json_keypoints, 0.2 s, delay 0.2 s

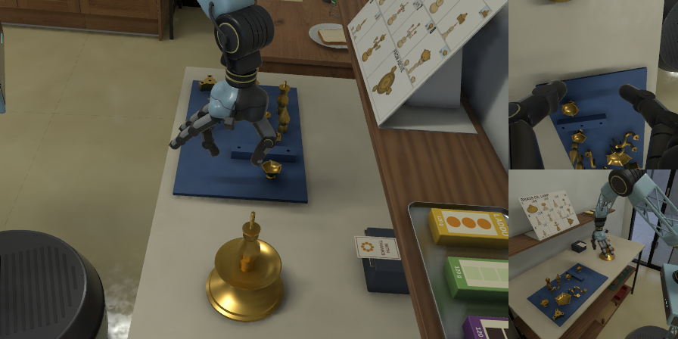R 618 -327 191, 0 0 -100, -84 55 0, 70, tips 0 -48 175, 30 124 157, 0 45 178, -30 124 157. Camera 301 -1159 906, 31 70 -65, 94 -34 8
{"arm": {"points": [618.2, -326.2, 311.2, 655.5, -351.0, 191.2, 580.3, -302.0, 191.2], "thumb": [0.0, -47.7, 175.5], "index": [30.3, 124.4, 157.0], "middle": [0.0, 45.4, 177.9], "ring": [-30.3, 124.1, 157.4]}}

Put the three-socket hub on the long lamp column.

{"arm": {"points": [638.2, -216.9, 293.3, 678.8, -234.8, 173.0, 596.1, -198.8, 173.6], "thumb": [0.0, -47.3, 175.4], "index": [30.3, 124.1, 157.3], "middle": [0.0, 45.1, 177.9], "ring": [-30.3, 124.1, 157.3]}}
